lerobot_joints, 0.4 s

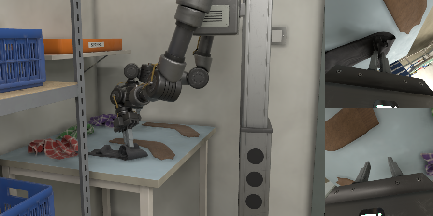R joints 6 -2 -8 95 -6 -102 126, 445 -194 882, 0 0 -100, 93 -37 0, 50. L joints 18 1 -53 70 20 -114 82, 364 134 824, -28 46 -84, -75 45 49, 8. Torso joints 945. Base. Camera -63 1503 1236, 21 -96 -18, -98 -21 -1
{"right_j1.pos": 6.1, "right_j2.pos": -1.9, "right_j3.pos": -7.9, "right_j4.pos": 95.5, "right_j5.pos": -5.7, "right_j6.pos": -101.9, "right_j7.pos": 125.6, "right_grip.pos": 46, "left_j1.pos": 17.5, "left_j2.pos": 0.7, "left_j3.pos": -53.0, "left_j4.pos": 69.6, "left_j5.pos": 20.0, "left_j6.pos": -113.8, "left_j7.pos": 82.0, "left_grip.pos": 7, "t1.pos": 944.9, "forward.pos": 0.0, "left.pos": 0.0, "turn_left.pos": 0.0}

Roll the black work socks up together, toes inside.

{"right_j1.pos": 6.1, "right_j2.pos": -1.9, "right_j3.pos": -7.9, "right_j4.pos": 95.4, "right_j5.pos": -5.7, "right_j6.pos": -101.9, "right_j7.pos": 125.5, "right_grip.pos": 46, "left_j1.pos": 19.2, "left_j2.pos": -2.2, "left_j3.pos": -50.3, "left_j4.pos": 62.8, "left_j5.pos": 20.0, "left_j6.pos": -113.1, "left_j7.pos": 81.6, "left_grip.pos": 6, "t1.pos": 944.9, "forward.pos": 0.0, "left.pos": 0.0, "turn_left.pos": 0.0}
